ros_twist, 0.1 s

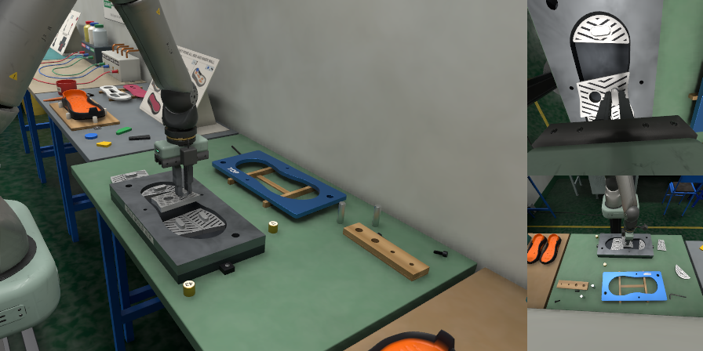R 453 107 79, 0 0 -100, 100 -2 0, 12. Base. Camera 50 -723 538, 55 72 -42, 80 -59 4

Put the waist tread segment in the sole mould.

twist: {linear: {x: 0.006, y: 0.000, z: -0.035}, angular: {x: 0.63, y: -0.02, z: -0.01}}
gripper: {position: 0.000}
cmd_vel: {linear: {x: 0.000, y: 0.000}, angular: {z: 0.00}}
